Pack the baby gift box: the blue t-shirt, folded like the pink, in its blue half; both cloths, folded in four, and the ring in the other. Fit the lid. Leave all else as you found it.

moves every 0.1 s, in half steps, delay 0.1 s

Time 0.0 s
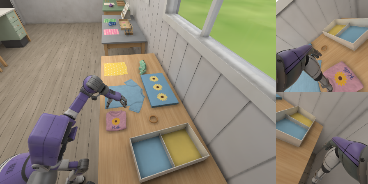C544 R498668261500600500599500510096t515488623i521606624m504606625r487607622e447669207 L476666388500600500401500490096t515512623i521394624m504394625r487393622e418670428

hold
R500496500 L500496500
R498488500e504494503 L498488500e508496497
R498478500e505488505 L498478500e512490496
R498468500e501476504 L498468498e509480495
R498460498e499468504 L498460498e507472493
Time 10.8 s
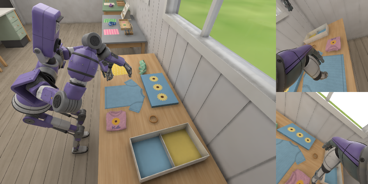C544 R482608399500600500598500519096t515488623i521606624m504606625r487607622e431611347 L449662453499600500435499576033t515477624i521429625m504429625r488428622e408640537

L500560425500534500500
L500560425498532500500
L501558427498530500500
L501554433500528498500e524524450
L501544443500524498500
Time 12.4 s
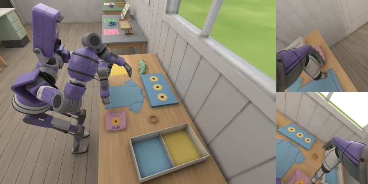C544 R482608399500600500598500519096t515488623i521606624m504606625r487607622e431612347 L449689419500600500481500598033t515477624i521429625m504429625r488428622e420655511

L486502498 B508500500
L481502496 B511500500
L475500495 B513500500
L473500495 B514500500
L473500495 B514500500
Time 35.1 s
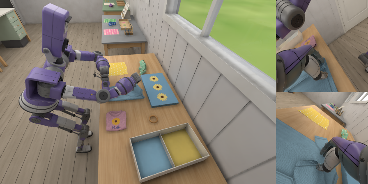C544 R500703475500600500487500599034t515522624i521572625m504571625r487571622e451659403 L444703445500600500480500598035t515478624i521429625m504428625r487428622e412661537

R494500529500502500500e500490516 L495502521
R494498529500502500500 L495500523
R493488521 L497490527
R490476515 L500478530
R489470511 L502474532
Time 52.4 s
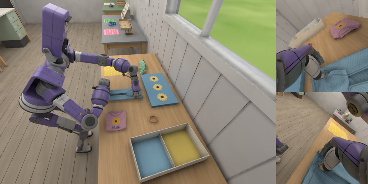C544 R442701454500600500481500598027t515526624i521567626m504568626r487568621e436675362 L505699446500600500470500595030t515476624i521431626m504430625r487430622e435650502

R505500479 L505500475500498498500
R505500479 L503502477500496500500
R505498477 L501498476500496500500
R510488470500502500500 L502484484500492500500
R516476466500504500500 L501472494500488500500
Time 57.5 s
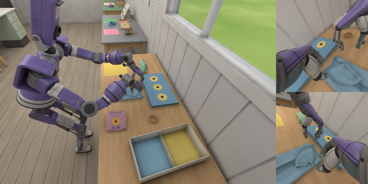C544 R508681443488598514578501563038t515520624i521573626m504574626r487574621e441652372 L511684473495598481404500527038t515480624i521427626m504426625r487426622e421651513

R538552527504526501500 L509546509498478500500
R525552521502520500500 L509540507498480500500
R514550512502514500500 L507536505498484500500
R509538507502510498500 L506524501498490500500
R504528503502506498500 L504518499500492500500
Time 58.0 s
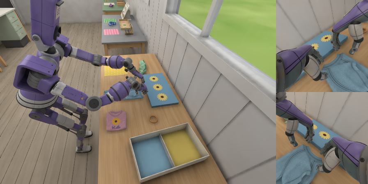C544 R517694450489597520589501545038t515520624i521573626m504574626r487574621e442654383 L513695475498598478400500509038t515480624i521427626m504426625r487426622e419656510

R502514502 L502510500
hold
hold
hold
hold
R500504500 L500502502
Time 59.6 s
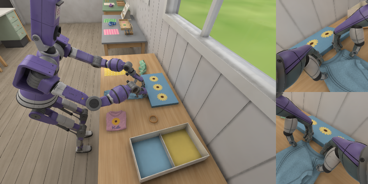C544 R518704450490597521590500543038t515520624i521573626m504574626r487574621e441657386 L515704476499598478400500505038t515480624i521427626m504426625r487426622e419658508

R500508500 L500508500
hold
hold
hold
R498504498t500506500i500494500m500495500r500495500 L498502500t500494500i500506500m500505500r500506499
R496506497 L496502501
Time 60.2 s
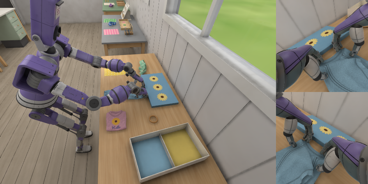C544 R519705450491597521590499543038t515520624i521573626m504573625r487574621e440658386 L515705475499598478400500505038t515480624i521427626m504427625r487426622e419658507

R494506497i500494500m500495500r500495500 L496502501i500506500m500505500r500506500
R494504497t500505500i500494500m500495500r500495500 L496502501t500495500i500506500m500505500r500505500
R496504497i500494500m500495500r500495500 L496502501i500506500m500505500r500505500
R496504497t500504500i500494500m500495500r500495500 L494500501t500496500i500506500m500505500r500505500
R496504497t500504500i500494500m500495500r500495500 L494500501t499495500i500506500m500505500r500505500
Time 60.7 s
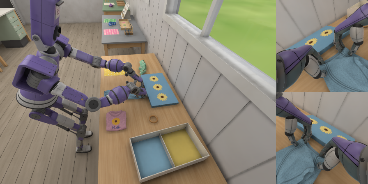C544 R517705450491597521590499543021t515527624i521563626m504565625r487565621e440658385 L513705476499598478400500505021t516472624i521437626m504435625r487436621e418659508

R496504497t500504500i500494500m500495500r500495500 L496502501i500506500m500505500r500505500
R494504497t500505500i500493500m500495500r500495500 L496502501t500496500i500507500m500505500r500505500
R494504497t500505500i500493500m500495500r500495500 L494502501t500495500i500507500m500506500r500505500
R494506497t500505500i500493499m500495500r500495500 L494502501t500494500i500507499m500506500r500505500
R496506497t500505500i500492498m500495500r500495500 L496502501t500494500i500508498m500506500r500505500
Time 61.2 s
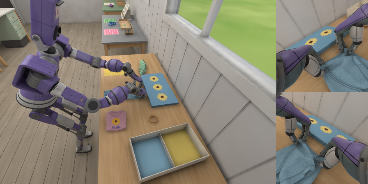C544 R516705449491597521590499543008t515533625i521554627m504558626r487557622e439659383 L512705476499598478400500505007t516466625i521446626m504443626r487443622e416660509

Rt500506500m500494500r500495500 L498502500t499494499m500506499r500505500
Rt499507499m500494499r500495500 Lt499492499m500507499r500505500
Rt499503499m500493499r500495500 Lt499497499m500507499r501506500
Rt501515495i499491496m500495497r500495500 Lm500505499
Rt502527490i498485494m501493496 Lt501484495i499509497m501506497
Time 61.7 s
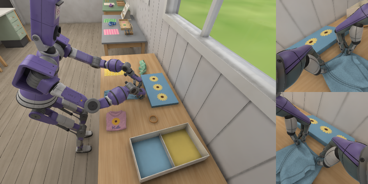C544 R516704449491597521590499543003t516534625i521550626m504553626r487550622e439659383 L511705476499598478400500505002t515465626i521450626m504448627r487452622e416660509

Rt503535483i497480490m501491494 Lt502472489i498515493m501508495
Rt503534484 Lt504463483i497520490m501511493
hold
Rm500491496 Li495519491
Lt503466484
R500504498 L500502500
R498498498 L500496500
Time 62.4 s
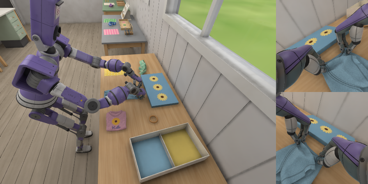C544 R515705449491597521590500543000t516537625i522551626m503552625r487547622e439660383 L511705476499598478400500505000t515463625i522450626m504448626r488453622e416661509

R498492498 L498488500
R498484498500502500500 L498482500
R496478497e504492485 L496476499500500498500e498496514
R492472497 L492472499e496496519
R490468497 L490468499
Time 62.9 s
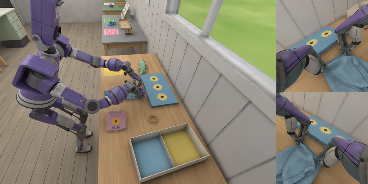C544 R515702449491597521591500542000t516538625i522551626m503552625r487547622e439659381 L511701475499598478400500505000t515462625i522451625m504449625r488453622e416660511

R488464498500500498500 L486464498500500498500
R484462498 L484462498
R479462497 L479462497
R477462495502500498500 L477462495500500500500
R475464495 L475464497500498498500
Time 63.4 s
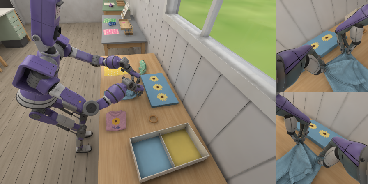C544 R511692448492598521591498542000t516538625i522551626m503552625r487547622e439658376 L507692475501598478400502505000t515462625i522451625m504449625r488453622e414660516

R473466493 L473464495
R471466496500500500500 L473466495
R471468494 L471470496502500500500
R469470494500500498500 L467472494502500498500
R467474492 L465474494
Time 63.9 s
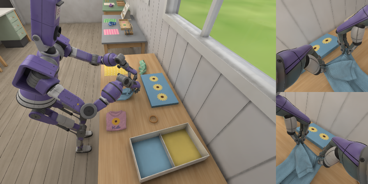C544 R503683447494597522591496542000t516538625i522551626m503552625r487547622e437658371 L500683474503598479400504504000t515462625i522451625m504449625r488453622e411660520

R463476493 L465476494
R463478495500502500500 L465476493500500500500
R463482493 L463480493500500498500
R461482493500500498500 L461484493
R459484493 L461486493
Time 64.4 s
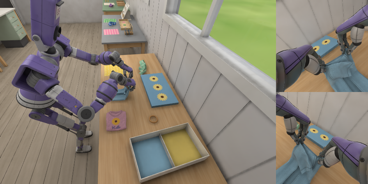C544 R494677445495598522591495541000t516538625i522551626m503552625r487547622e435658366 L490676472505598479400506504000t515462625i522451625m504449625r488453622e407662523

R459488493 L461488493500500500500
R459492493502500500500 L459492493
R459494491 L459494493502500498500e482504514
R459496491500500498500 L459496493e482504514
R459500491 L457500492e479506513
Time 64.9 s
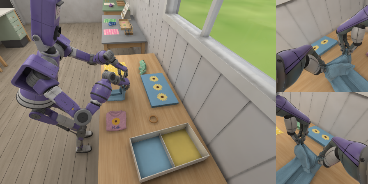C544 R483674443497597523591493541000t516538625i522551626m503552625r487547622e431660361 L479673470506598479400507504000t515462625i522451625m504449625r488453622e403664526

R459504493 L459502491500500500500
R459504493500500500500 L459506493
R461508493500500498500e483504478 L461508493500500498500
R459510491 L461510493
R461512493500500498500 L463512493500498498500
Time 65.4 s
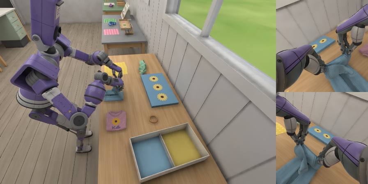C544 R472674441499597522591492541000t516538625i522551626m503552625r487547622e427661356 L468674468508598479400509504000t515462625i522451625m504449625r488453622e397666529

R463516493 L463516493
R465520494502500500500 L465520494
R465522494 L465522494502500500500
R465524494500500498500 L467524494502500498500
R469524494 L469524494
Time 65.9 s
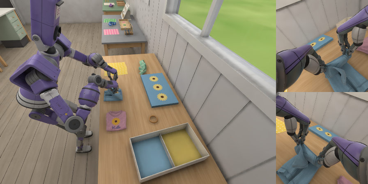C544 R462679440500597523591490540000t516538625i522551626m503552625r487547622e420664351 L458679467509597480401510503000t515462625i522451625m504449625r488453622e389670531

R471526494500502498500 L471526496
R471528494 L473528495500500498500
R473532495 L475530495
R475532497500500498500 L475532495
R479532497 L479534497502498498500
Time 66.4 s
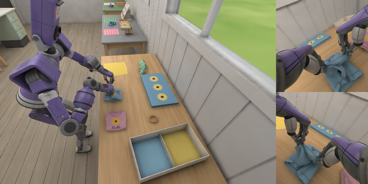C544 R454686438502597523591489540000t516538625i522551626m503552625r487547622e413667348 L451686465511597480401512503000t515462625i522451625m504449625r488453622e380673532

R481534496 L481534496
R485534496502500498500 L484532498
R487530496 L488528500
R490524497 L492524499500500498500
R494520499 L494522499
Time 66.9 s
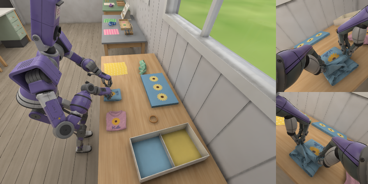C544 R450695438504597524591487540000t516538625i522551626m503552625r487547622e406669345 L446694465512597480401513502000t515462625i522451625m504449625r488453622e373675532

R496516501 L496516501
R498512500 L498512500e497498504
Re502498498
L500502500
hold
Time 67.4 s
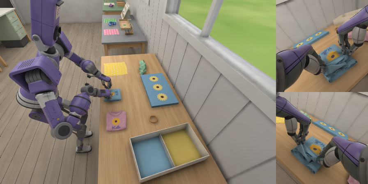C544 R449698438504597524591487540000t516538625i522551626m503552625r487547622e404670345 L446698464513597480401514502000t515462625i522451625m504449625r488453622e370676532

hold
R500500498
Rt503531485i496479490 Lm500509495
R498500500498500502500t502521491i498488495m501499498r500506501 L498500500501500504500t503478490i498510495m500502497r499494501
R498500500497500506500t500501498i499506500m501510500r500513501 L498500500501500506500t501499498i499491501m500489500r499485501
R498500500497500508500t499485500i499517500m501517500r499519500 L498498500499500508500t500515500i500481500m501481501r499477500
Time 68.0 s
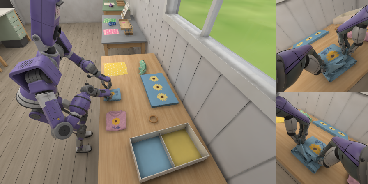C544 R448698438503597523591488540000t516538624i523552626m504554625r487550622e404670345 L445698464511597480401512502000t514461624i521449626m503448625r487450622e371676532

R498500498497500508500t499482501i498518500m500516500r500520500 L496500499499500508500t501519500i500482500m501485500r500483499
R496498499497500506500t499483501i499516499m500511500r501512499 L496500499501500508500i500484499m501488500r501490499
R496498499497500506500t500494500i499507499m500504500 L496500499501500510500t500506500i500494500m500495500r501496500
R496500501497500508500 L498498498499500510500i500498500m500498500
R498500500495502509500t500501500i500499500m500499500r500501500 L498498498499500508500
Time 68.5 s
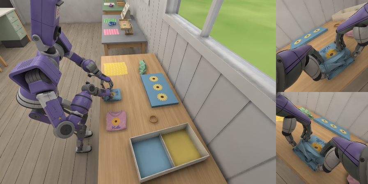C544 R447698437496598520592495540036t515521624i521572625m504572625r488571621e407669346 L444698464504598481400504502035t515478624i521428625m504428625r488429622e373675532

R498500500497500508500t500501500i500499500 L498498500499500508500
R498500500497500508500 L498500500499500508500
R498500500497500508500 L498500498501500508500
R496498501497500508500 L496500499501500508500
R490498497497500508500 L490500497499500510500
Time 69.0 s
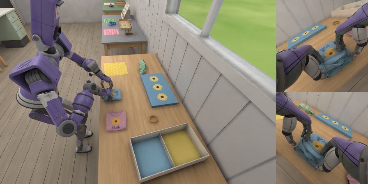C544 R446698437488598518592504540034t515522624i521571625m504572625r488572621e409669348 L443698464496598480400497502035t515478624i521428626m504428625r488429622e376675531

R485500496497500508500 L484500498497500510500
R481502496497500510500 L481500496497500510500
R481502496497500510500 L479502497499500510500
R481502496497500510500 L481502494497500510500
R481502496497500510500 L481502494497500510500
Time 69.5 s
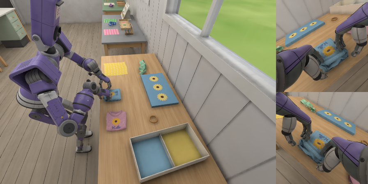C544 R442698436480597515591513539034t515522624i521571625m504572625r488572621e410669348 L438698463487597479401487502035t515478624i521428626m504428625r488429622e377676530

R479502497497500510500 L481500494497500510500
R481502496497500510500 L481500496499500510500
R481502494497500510500 L481502496499500510500
R483498494499500510500 L481500496497500510500
R487492494501498508500 L484492500497502508500
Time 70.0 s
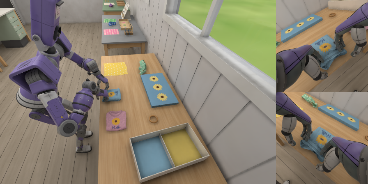C544 R436698435471595513589522539034t515522624i521571625m504572625r488572621e410670349 L433698462478595477402478502035t515478624i521428626m504428625r488429622e377676529

R489482493501496508500 L486484504497504506500
R493478493501496506500 L488478504495504505500
R495478495503496506500 L492476503494504503500
R501472494502496502500 L497472506498504500500
R509466493502496498500e517480490 L503468510500504498500
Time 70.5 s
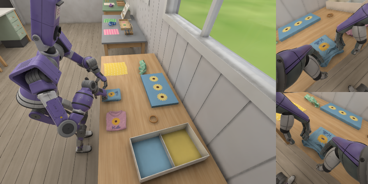C544 R434693433465593514587527542034t515522624i521571625m504571625r488572621e411668347 L429693462473593474404474506035t515478624i521428626m504428625r488429622e377675531

R511466492501496496500 L508466511499504496500
R511468492501496496500 L507468509499504496500
R507480495502496498500 L505480505
L502492502500502500500
hold
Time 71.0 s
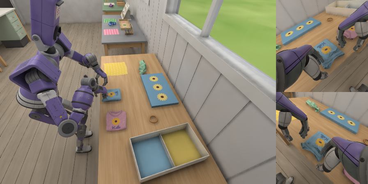C544 R436686432467593514586523545034t515522624i521571625m504571625r488572621e414663345 L431686465475594475403477509035t515478624i521428626m504428625r488429622e380672533

L500500500
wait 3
R502500502 L502500500
R506500501 L506500501 B498500500
R510500503 L510500503 B495500500
R514498502 L514500502 B492500500
R517498504 L519500504 B490500500
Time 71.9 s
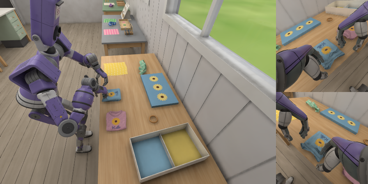C544 R437686432467593514586523545034t515522624i521571625m504571625r488572621e414663345 L431686465475593475403476509035t515478624i521428626m504428625r488429622e380672532

R523500505 L523500505 B488500500
R527500505 L527500507 B486500500
R527500505 L527500505 B485500500
R529500506 L527500505 B485500500
R529500506 L529500506 B485500500
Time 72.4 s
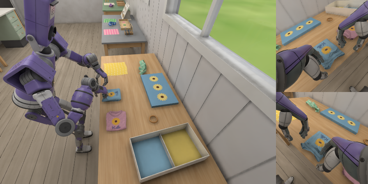C544 R437686432467593514586524546034t515522624i521571625m504571625r488572621e410663346 L431686465475593475403476509035t515478624i521428626m504428625r488429622e377671530

R529500506 L531500506 B485500500
R527500505 L527500507 B486500500
R523500505 L523500505 B488500500
R521500503 L519500504 B490500500
R517502504 L516500502 B492500500
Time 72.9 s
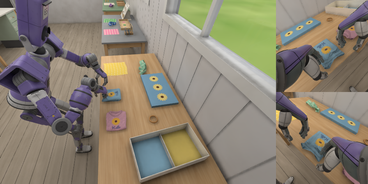C544 R436686432467593514586523546034t515522624i521571625m504571625r488572621e406663348 L431686465475593475403476509035t515478624i521428626m504428625r488429622e373670528

R510500503 L510500503 B494500500
R504500501 L506500501
hold
hold
R502500500
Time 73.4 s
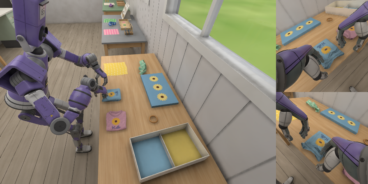C544 R436686432467593514586523545034t515522624i521571625m504571625r488572621e404663348 L431686465475594475403477509035t515478624i521428626m504428625r488429622e372670527

hold
hold
hold
Lr500499500
L502500500500502500500t500506500i500494500m500494500r500493500
L504500499500504498500t500511500i500489500m500489500r500488500
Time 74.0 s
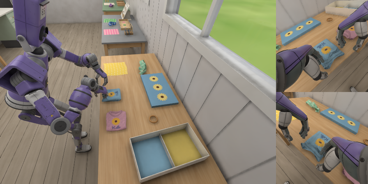C544 R436686432467593514586523545034t515522624i521571625m504571625r488572621e404663348 L431686465475594475403477509035t515478624i521428626m504428625r488428622e372670527

L508500499501508496500t500515500i500486500m500486500r500487500
L508500499501510496500r500490500
L512500498501512496500
L514500498501514496500t500502500
L516500496501516494500
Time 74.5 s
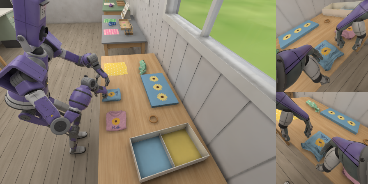C544 R436686432467593514586523545034t515522624i521571625m504571625r488572621e404663348 L433686464476594478404479516065t515493624i521413626m504413625r488413622e373669527

L518500496501520494500
L520500495501522492500
L520500495501522492500
L519500493501522492500
L519500493501522492500
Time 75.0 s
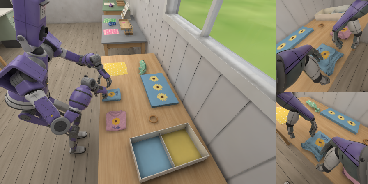C544 R436686432467593514586523545034t515522624i521571625m504571625r488572621e404663348 L438686463478596483408485535066t515494624i521413626m504413625r488412622e377667527

L519502493501524492500
L519502493503524490500
L519500493503522490500
L519500491501522492500
L519502493501524492500
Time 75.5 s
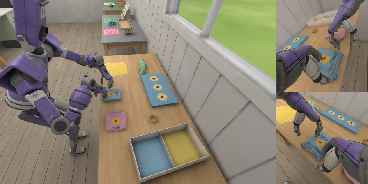C544 R436686432467593514586523545034t515522624i521571625m504571625r488572621e404663348 L443686462483598489415491552066t515494624i521413626m504413625r488412622e380666526

L519502491501524492500
L519502491501522492500
L519502491501522490500
L517502492503522492500
L517504492503524492500
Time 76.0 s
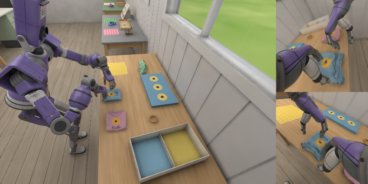C544 R436686432467593514586523545034t515522624i521571625m504571625r488572621e404663348 L448687460489599493428497569066t515494624i521413626m504413625r488412622e383664524

L517502492501524492500
L517504492501522492500
L519504489501522494500
L521504487501524496500
L522506485501524496500
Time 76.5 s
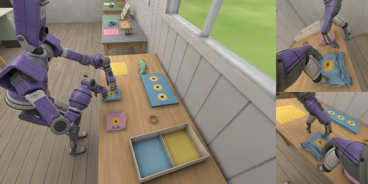C544 R436686432467593514586523545034t515522624i521571625m504571625r488572621e404663348 L453688457495600496444500583066t515494624i521413626m504413625r488412622e388662522

L522508485501524496500
L521512487501524496500
L518514486501524496500
L515516488501524496500
L511518492501520496500
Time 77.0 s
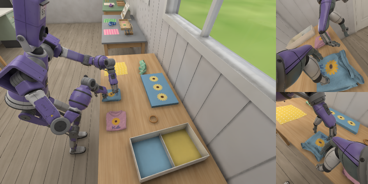C544 R436686432467593514586523545034t515522624i521571625m504571625r488572621e404663348 L459691453497600499465500594066t515494624i521413626m504413625r488412622e394660516

L505522495501516496500
L502524498502512498500
L500528500
L500528500
L500524500
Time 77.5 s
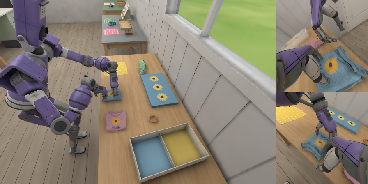C544 R436686432467593514586523545034t515522624i521571625m504571625r488572621e404663348 L461696452500600500478500597066t515494624i521413626m504413625r488412622e396660513

L500516500
L500510500
L500504500
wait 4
L502502500
L502506500
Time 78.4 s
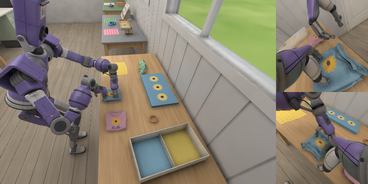C544 R436686432467593514586523545034t515522624i521571625m504571625r488572621e404663348 L461700452500600500477500597066t515494624i521413626m504413625r488412622e395662512

L504504501
L506502501
L508500501
L506500501
L506500503
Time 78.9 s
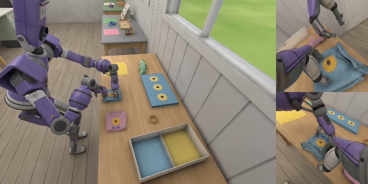C544 R436686432467593514586523545034t515522624i521571625m504571625r488572621e404663348 L462701452500600500477500597066t515494624i521413626m504413625r488412622e396661511

L508500503
L508500501
L508500501
L508500501
L506498501
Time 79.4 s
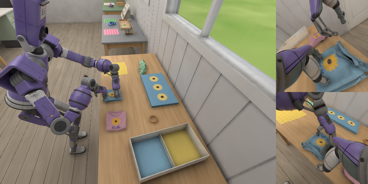C544 R436686432467593514586523545034t515522624i521571625m504571625r488572621e404663348 L464701453500600500477500597066t515494624i521413626m504413625r488412622e397660511

L506500501
L506500501
hold
hold
hold
